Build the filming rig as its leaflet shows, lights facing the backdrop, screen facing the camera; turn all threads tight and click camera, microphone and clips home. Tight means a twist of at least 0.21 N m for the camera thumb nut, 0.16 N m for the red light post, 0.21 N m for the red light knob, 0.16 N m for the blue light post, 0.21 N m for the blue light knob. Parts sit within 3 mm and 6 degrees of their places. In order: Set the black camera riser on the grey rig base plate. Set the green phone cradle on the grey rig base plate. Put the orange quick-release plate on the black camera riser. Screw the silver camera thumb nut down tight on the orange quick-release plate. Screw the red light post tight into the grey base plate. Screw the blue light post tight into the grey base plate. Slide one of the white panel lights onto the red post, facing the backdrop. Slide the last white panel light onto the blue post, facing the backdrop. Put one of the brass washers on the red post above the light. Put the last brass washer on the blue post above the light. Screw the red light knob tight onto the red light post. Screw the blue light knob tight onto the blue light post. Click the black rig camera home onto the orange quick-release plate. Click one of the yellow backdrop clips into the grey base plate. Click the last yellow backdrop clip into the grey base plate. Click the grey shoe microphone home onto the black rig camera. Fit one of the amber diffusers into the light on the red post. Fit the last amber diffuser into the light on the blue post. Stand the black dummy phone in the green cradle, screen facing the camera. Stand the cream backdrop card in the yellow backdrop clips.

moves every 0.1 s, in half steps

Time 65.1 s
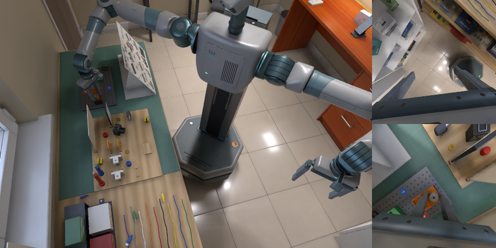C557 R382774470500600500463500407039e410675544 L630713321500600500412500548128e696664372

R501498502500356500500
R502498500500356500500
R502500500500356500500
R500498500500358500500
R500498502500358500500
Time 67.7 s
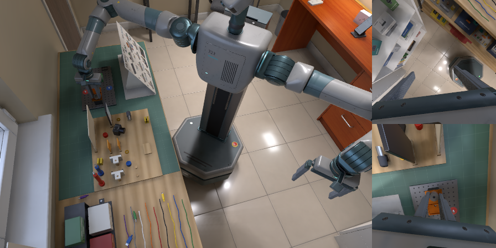C557 R382774470500600500401500512029e410675544 L630713321500600500412500548128e696664372

R502500500500644500500
R502500500500644500500
R502500500500644500500
R502500500500642500500
R500500500500642500500
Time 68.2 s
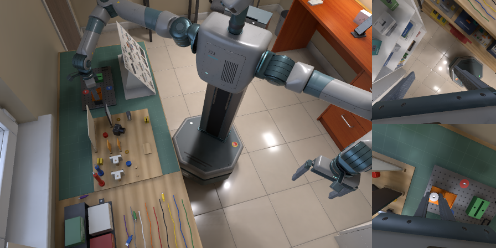C557 R382774470500600500462500593029e410675544 L630713321500600500412500548128e696664372

R500500500500644500500
R500500500500644502500
R500500500500644502500e501506502 Le499498498
R501500502500644502500
R501500502500644500500
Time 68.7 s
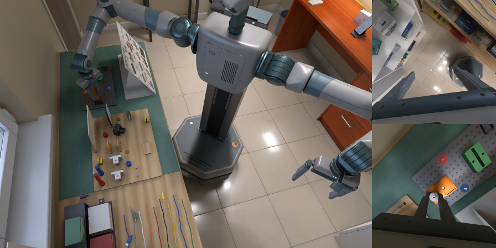C557 R382774470500600500563500578028e410675544 L630713321500600500412500548128e696664372

R501500502500644500500
R501500502500642500500
R502500500500610500500
R502500500500564500500
hold
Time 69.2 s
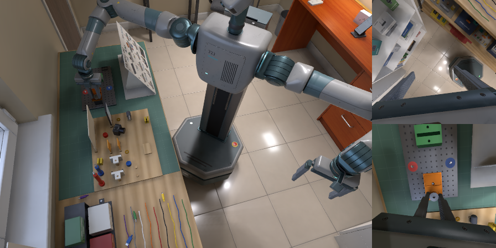C557 R382775470500600501600500504028e410675544 L630713321500600500412500548128e696664372

hold
hold
hold
R501500502500452500511
R501498502500406500500
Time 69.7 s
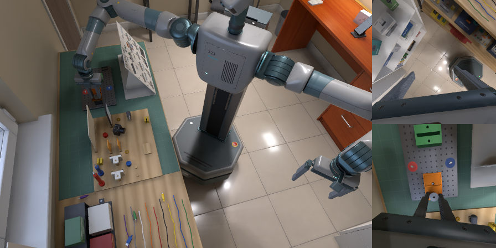C557 R382775470500600501599500511040e410675544 L630713321500600500412500548128e696664372

R501498502498370500500
R500496500498360500500
R500496500498358500500
R500496502500356502500
R501498502500356502500
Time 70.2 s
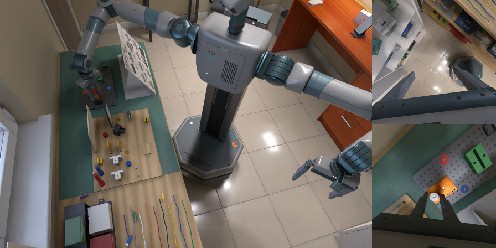C557 R382774470500600500551500586039e410675544 L630713321500600500412500548128e696664372

R501498502500356500500
R501498502500356500500
R500498502500356500500
R500498500500356500500
R500498500500356500500e500508500 Le499498496
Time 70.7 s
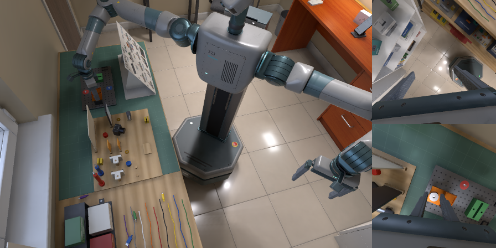C557 R382774470500600500440500580039e410675544 L630713321500600500412500548128e696664372

R502498500500358500500
R502498500500354500500
R501500502500352500500
R501500502500354500500
R501498502500356500500
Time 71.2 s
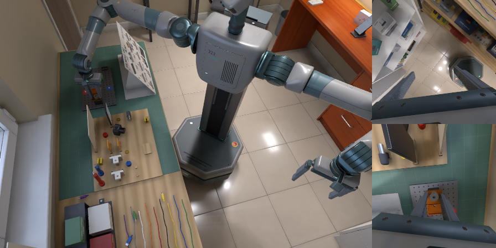C557 R382774470500600500400500497039e410675544 L630713321500600500412500548128e696664372

R501498502500356500500
R502498500500358498500
R500498500500358498500
R502498500500356500500
R500498502500356500500
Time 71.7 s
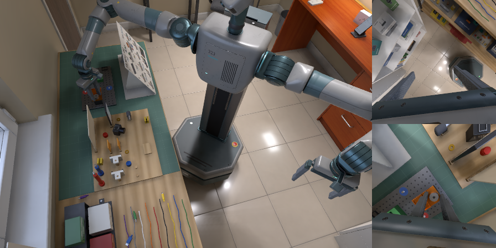C557 R382774470500600500453500412039e410675544 L630713321500600500412500548128e696664372

R501498502500356500500
R501498502500356500500
R502500500500356500500
R500498500500356500500
R500498502500358500500
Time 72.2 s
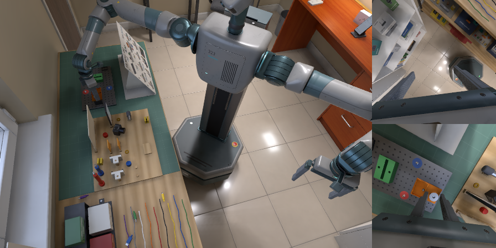C557 R382774470500600500564500423039e410675544 L630713321500600500412500548128e696664372

R501498502500392500500
R501498502500436500500
hold
hold
hold
hold
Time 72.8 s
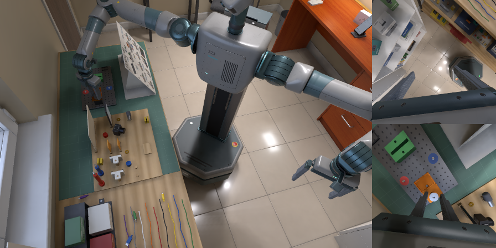C557 R382774470500600500588500452039e410675544 L630713321500600500412500548128e696664372

R502498500500548500484
R502498500500596500500
R502500500500630500500
R502500500500640500500
R502500500500642500500
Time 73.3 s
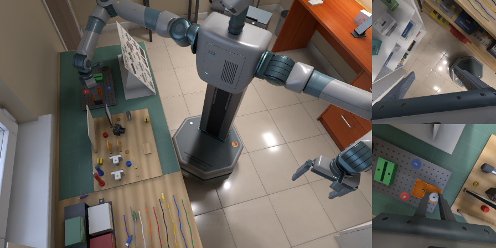C557 R382774470500600500552500414029e410674544 L630713321500600500412500548128e696664372

R502500500500644500500
R502500500500644500500
R501500502500644500500
R501500502500644500500
R501500502500644500500
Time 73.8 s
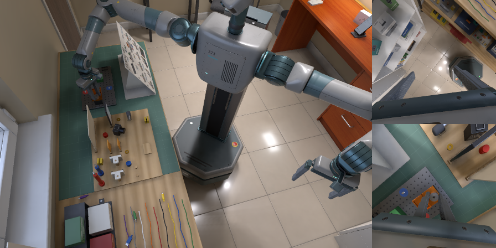C557 R382774470500600500441500419029e410674544 L630713321500600500412500548128e696664372

R501500502500644500500
R502500500500644500500
R502500500500644500500
R502500500500644500500
R502500500500644500500
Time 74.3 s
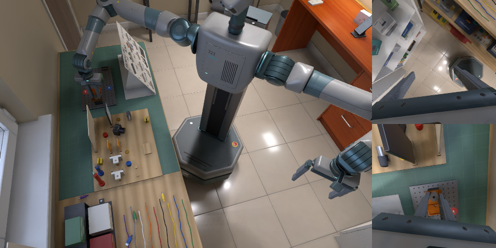C557 R382774470500600500401500512029e410674544 L630713321500600500412500548128e696664372

R501500502500642500500
R501500502500642500500
R501500502500644500500
R502500500500644500500
R502500500500644500500e500510500 Le500498498
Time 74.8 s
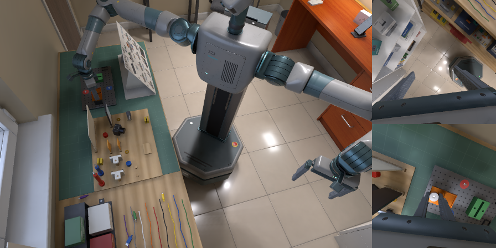C557 R382774470500600500462500592029e410674544 L630713321500600500412500548128e696664372

R502500500500644500500
R502500500500644500500
R502500500500646500500
R502500500500644500500
R502500500500644500500
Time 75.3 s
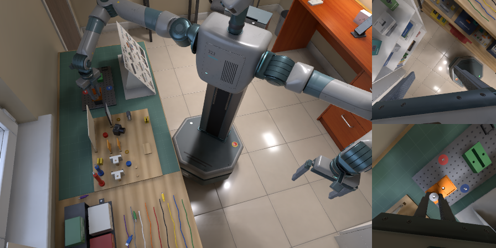C557 R382775470500600500562500578029e410675544 L630713321500600500412500548128e696664372

R502500500500644500500
R502500500500642500500
R502500500500610500500
R502500500500564500500
hold
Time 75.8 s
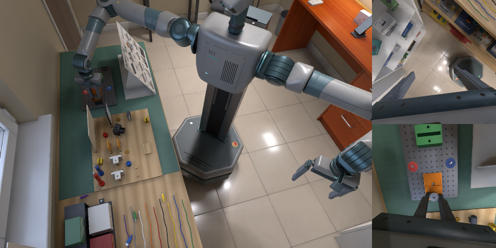C557 R382775470500600500600500504029e410674544 L630713321500600500412500548128e696664372

hold
hold
hold
R502498500500452500510
R502498500500406500500
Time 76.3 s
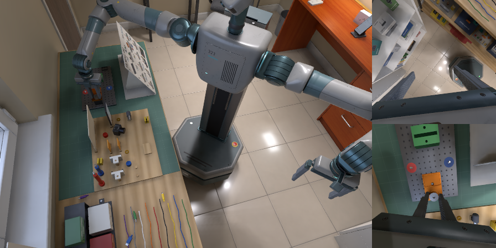C557 R382775470500600500600500504039e410675543 L630713321500600500412500548128e696664372

R500498500500370500500
R500496502500360500500
R500496502500356500500
R501496502500356500500
R501498502498356500500
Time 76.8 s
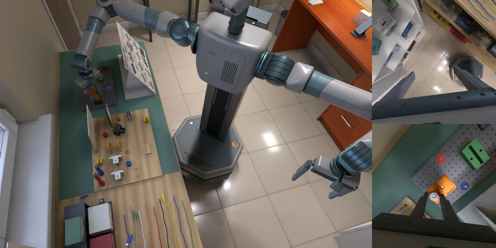C557 R382774470500600500550500586039e410674543 L630713321500600500412500548128e696664372

R501498502498356500500
R500498502500356500500
R500498500500356500500
R500498500500358500500
R502498500500358500500
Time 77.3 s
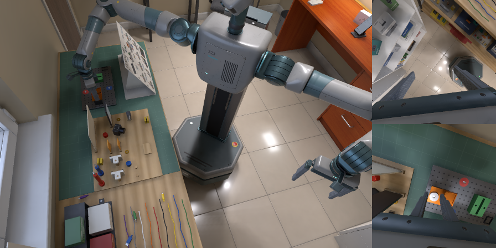C557 R382774470500600500449500586039e410674543 L630713321500600500412500548128e696664372

R502498500500356500500e501506502 Le500498498
R501498502500356500500
R500498500498356500500
R501500502500356500500
R501500502500356500500
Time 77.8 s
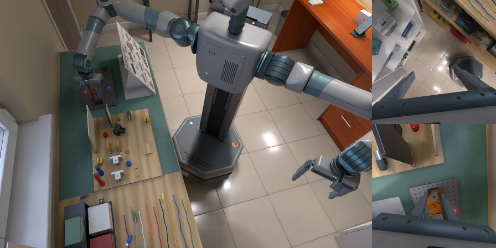C557 R382774470500600500400500508039e410674544 L630713321500600500412500548128e696664372

R501498502500356500500
R502498500500358500500
R502498500500358500500
R502498500500356500500
R500498502500356500500
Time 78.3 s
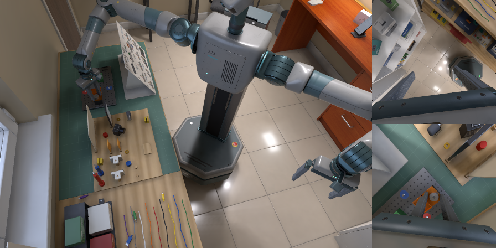C557 R382774470500600500454500411039e410674544 L630713321500600500412500548128e696664372

R500498502500356500500
R500498502500358500500
R502498500500356500500
R501498502500356500500
R501498502500358500500
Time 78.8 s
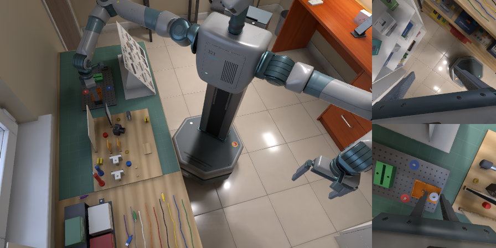C557 R382774470500600500555500417039e410674543 L630713321500600500412500548128e696664372

R501498502500390500500
R502498500500436500500
hold
hold
hold
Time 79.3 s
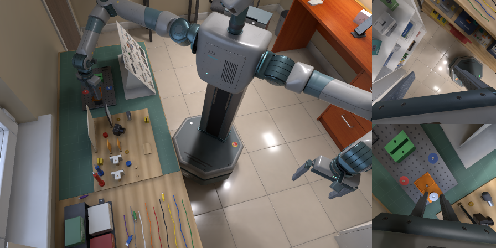C557 R382774470500600500588500453039e410674543 L630713321500600500412500548128e696664372

hold
R500500502500548500484
R500500502500596500500
R502500500500630500500
R501500502500640500500
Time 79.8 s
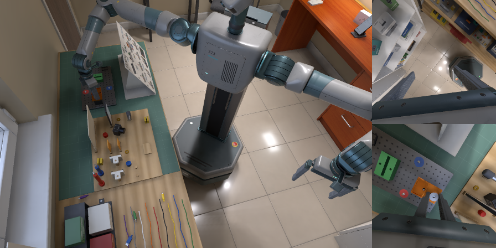C557 R382774470500600500552500414028e410674543 L630713321500600500412500548128e696664372

R501500502500642500500
R501500502500644500500
R501500502500644500500
R501500502500644500500
R501500502500644500500
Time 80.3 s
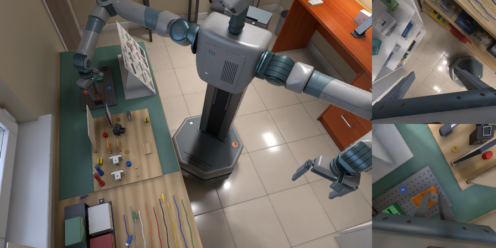C557 R382774470500600500451500413028e410673543 L630713321500600500412500548128e696664372

R501500502500644500500
R501500502500644500500
R501500502500644498500
R501500502500644498500
R501500502500644500500
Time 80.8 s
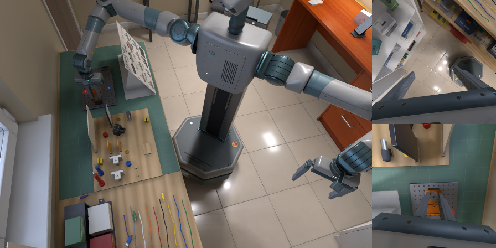C557 R382774470500600500400500501028e410673543 L630713321500600500412500548128e696664372

R501500502500644500500
R501500502500642500500
R501500502500642500500
R501500502500644500500
R501500502500644500500
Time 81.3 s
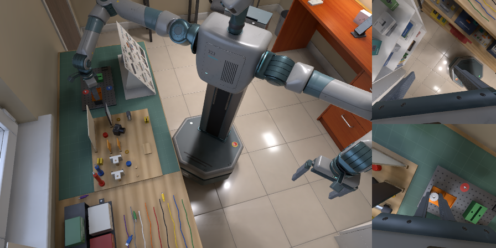C557 R382774470500600500452500588028e410673543 L630713321500600500412500548128e696664372

R501500502500644500500
R501500502500644500500
R501500502500644500500e500510500 Le499496498
R501500502500644500500
R501500502500644500500
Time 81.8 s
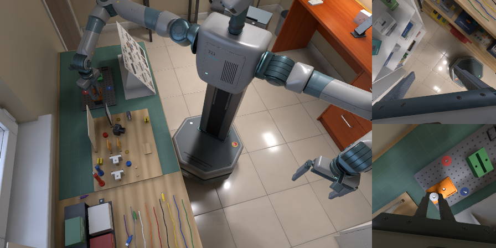C557 R382775470500600500553500585028e410674543 L630713321500600500412500548128e696664372

R501500502500644500500
R501500502500644500500
R502500500500642500500
R502500500500610500500
R501500502500564500500
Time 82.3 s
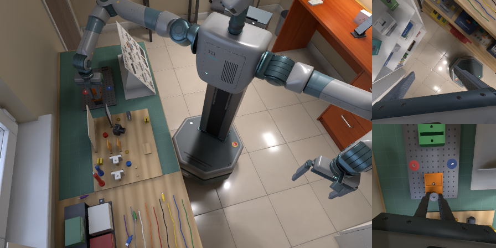C557 R382775470500600500600500509028e410674543 L630713321500600500412500548128e696664372

hold
hold
hold
R501498502500452500511
R501498502500406500500
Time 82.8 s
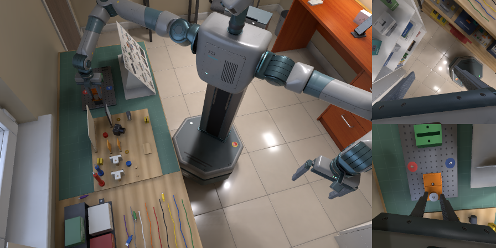C557 R382775471500600500599500512039e410674543 L630713321500600500412500548128e696664372

R500498500500370500500
R500498500500362500500
R500496500500358500500
R500496500500358500500
R502496500500358500500
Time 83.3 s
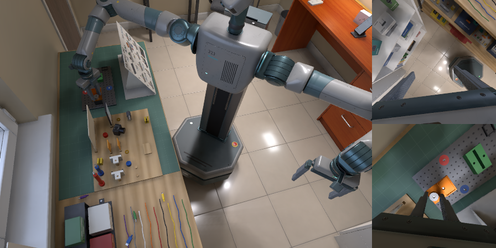C557 R382774470500600500542500591039e410673543 L630713321500600500412500548128e696664372

R502498500498358500500
R502498500498358500500
R500498502498358500500
R500498502500358500500
R501498502500358500500
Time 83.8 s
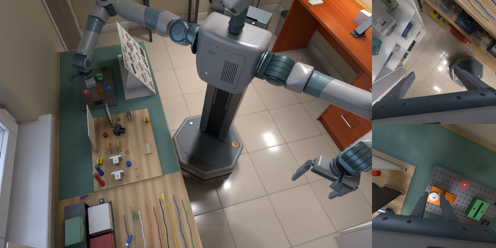C557 R382774470500600500442500581039e410673543 L630713321500600500412500548128e696664372

R502500500500358500500
R502498500500358500500
R502498500500356500500
R502498500500356500500
R501498502500358500500e501508502 Le500498498
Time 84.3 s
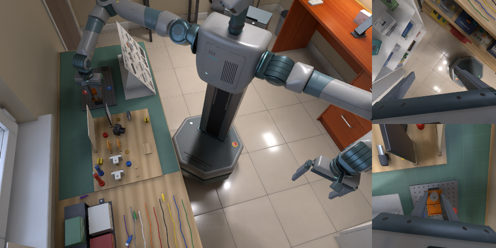C557 R382774470500600500400500499039e410673543 L630713321500600500412500548128e696664372

R501498502498366500500
R500498500498402500500
hold
hold
R501498502500496500500
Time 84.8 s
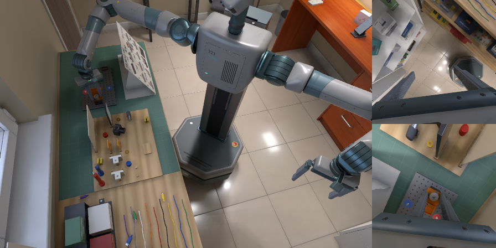C557 R382774470500600500420500441039e410674543 L630713321500600500412500548128e696664372

hold
R501498502
hold
R500498500500526500461
R500498500500570500500
R502498500500610500500
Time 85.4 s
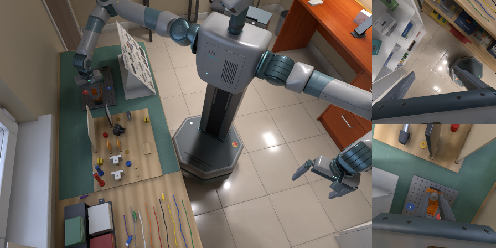C557 R382774470500600500408500460029e410674544 L630713321500600500412500548128e696664372

R502498500500632500500
R502498500500638500500
R502498500500640500500
R502498500500640500500
R500498500500640500500
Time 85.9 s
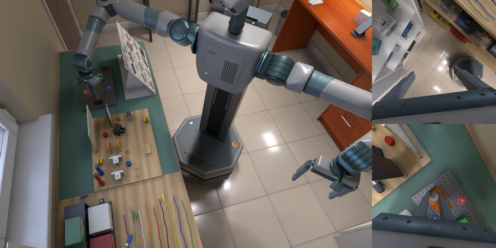C557 R382774470500600500418500557029e410673543 L630713321500600500412500548128e696664372

R500498500500640500500
R500498500500640500500
R500498500500642500500
R500498500500642500500
R500498500500642500500
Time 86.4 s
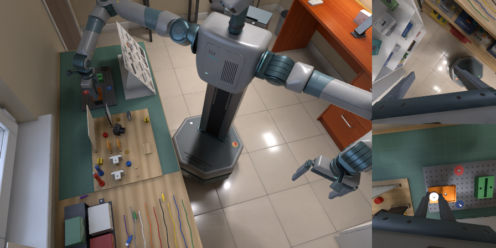C557 R382775470500600500508500600029e410673543 L630713321500600500412500548128e696664372

R500498500500640500500
R500498500500640500500
R500500500500642500500
R502500500500642500500
R502500500500610502500
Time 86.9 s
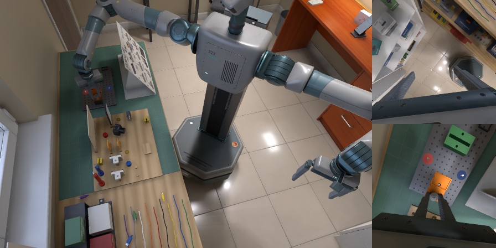C557 R382775470500600500589500545028e410673543 L630713321500600500412500548128e696664372

R500498500500564500500
R500498502500526500500
hold
hold
R500498502500504500514
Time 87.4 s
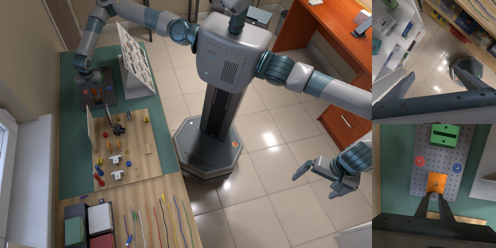C557 R382775470500600500595500530028e410673543 L630713321500600500412500548128e696664372

hold
hold
hold
hold
R502486500
R502468500
